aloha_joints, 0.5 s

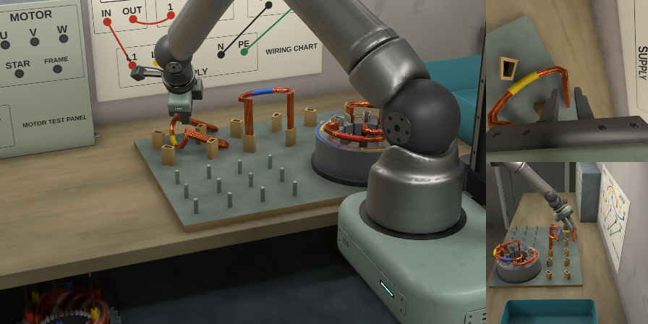R joints 66 51 1 86 -60 30 6, 233 -659 874, -22 -54 -81, -30 -75 59, 23. Torso joints 531. Base. Camera 634 981 1532, -28 -86 -42, -95 32 -2
[1.157, 0.887, 0.018, 1.505, -1.043, 0.532, 0.104, 0.21, 0.531, 0.000, 0.000, 0.000]

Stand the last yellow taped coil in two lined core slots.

[1.079, 1.062, 0.050, 1.143, -0.886, 1.024, -0.048, 0.21, 0.531, 0.000, 0.000, 0.000]
